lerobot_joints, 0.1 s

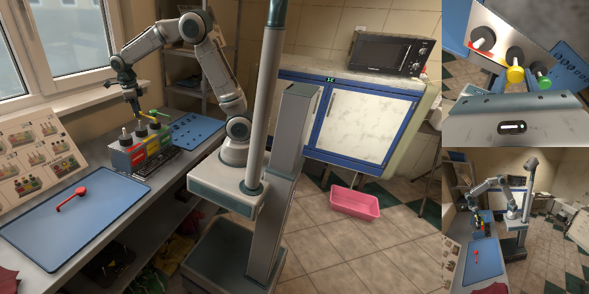R joints -23 22 -8 99 -1 67 -25, 513 118 1047, -11 -11 -99, 66 -75 1, 38. Torso joints 527. Base. Camera -289 777 1483, 41 -74 -52, -86 -51 5
{"j1.pos": -22.9, "j2.pos": 22.4, "j3.pos": -8.2, "j4.pos": 98.7, "j5.pos": -1.2, "j6.pos": 67.0, "j7.pos": -25.4, "grip.pos": 35, "t1.pos": 526.7, "forward.pos": 0.0, "left.pos": 0.0, "turn_left.pos": 0.0}

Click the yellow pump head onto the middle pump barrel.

{"j1.pos": -22.6, "j2.pos": 22.9, "j3.pos": -8.1, "j4.pos": 99.3, "j5.pos": -0.7, "j6.pos": 65.8, "j7.pos": -25.8, "grip.pos": 26, "t1.pos": 526.7, "forward.pos": 0.1, "left.pos": 0.1, "turn_left.pos": 0.0}
